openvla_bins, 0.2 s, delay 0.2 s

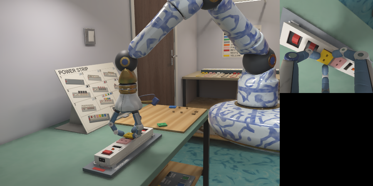R -33 145 839, 4 98 17, -47 17 -87, 37, tips 0 -25 131, 25 10 134, -25 10 134. Base. Camera 348, -4 -98 -19

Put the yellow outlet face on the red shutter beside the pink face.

128 129 128 128 128 128 59 128 126 129 137 130 132 119 130 132 128 128 128
